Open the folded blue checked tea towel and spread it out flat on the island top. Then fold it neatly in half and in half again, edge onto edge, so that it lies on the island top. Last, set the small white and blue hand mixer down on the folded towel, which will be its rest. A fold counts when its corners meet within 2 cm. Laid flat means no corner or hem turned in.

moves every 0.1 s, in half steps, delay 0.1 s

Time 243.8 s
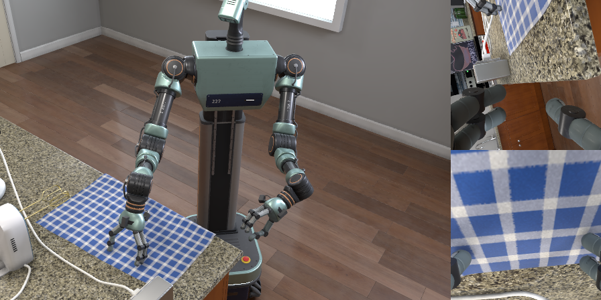C534 R438782508482589458587494451101t500440646i512558646m488558647e447749610 L537766521427540444541590511036t500527645i512474647m488474647e574754633

R502496504
Rt500501500
hold
R499498503
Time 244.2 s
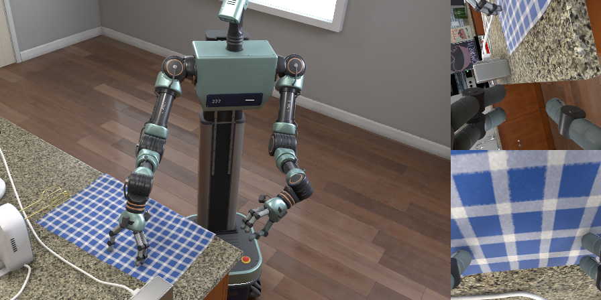C534 R438782508482589458587495451100t500441645i512558646m488558647e447749610 L537766521427540444541590511036t500527645i512474647m488474647e574754633

hold
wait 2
R501502502
R501504502
R501506502
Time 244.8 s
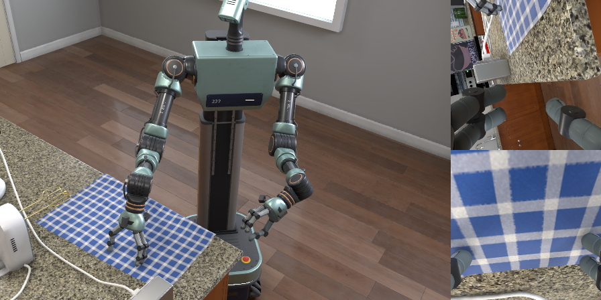C534 R438782508482589458587495451100t500441645i512558646m488558647e447749610 L537766521427540444541590511036t500527645i512474647m488474647e574754633

R500506500499500498500
R491506491499502498500
R483506479499504498500
R477506471499506498500
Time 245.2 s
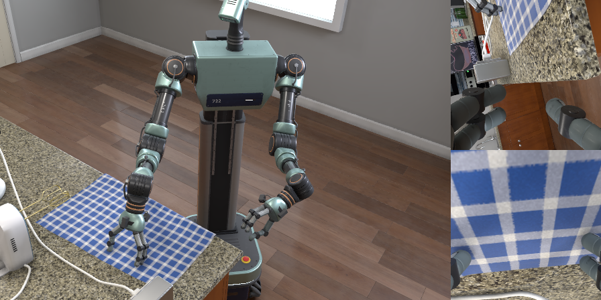C534 R437783507481589458586495450101t500440645i512558646m488558647e447748609 L537766522427540444541591511036t500527645i512474647m488474647e574754633

R474504468497506499500t500501501
R474504468497504499500
R474504468497504499500
R474504470496506497500t500502501
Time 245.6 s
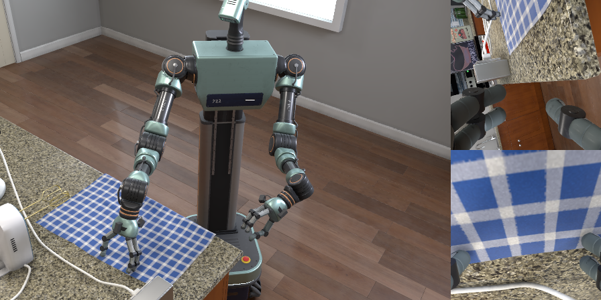C534 R432783500479588458584495446101t500439645i512558646m488558647e448742604 L537766521427540444541591511036t500527645i512474647m488474647e574754633

R474504470496506497500t500503501
R474504470499504498500
R479504475499504498500
R487504486t500503500
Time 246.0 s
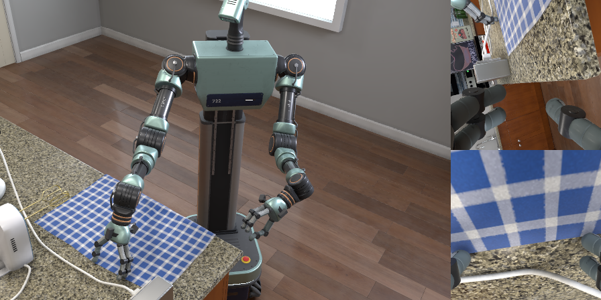C534 R427782494477588459582495442101t500440646i512558646m488558647e449732597 L537766521427540444541591511036t500527645i512474647m488474647e574754633

hold
hold
hold
R501504502t500503501
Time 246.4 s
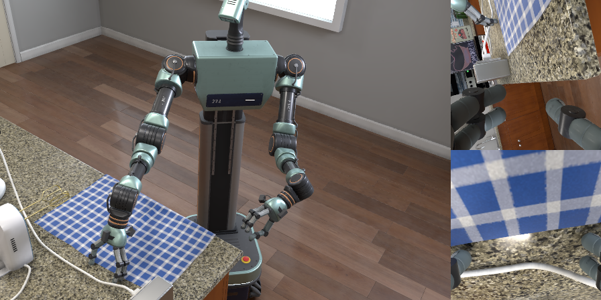C534 R425782492476588459581495441100t500441645i512558646m488558647e449727595 L537766521427540444541591511036t500527645i512474647m488474647e574754633

hold
hold
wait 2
R501494502500488500500t500505500i500495500m500497500
R503488501502478499500t500512500i500487501m500488500
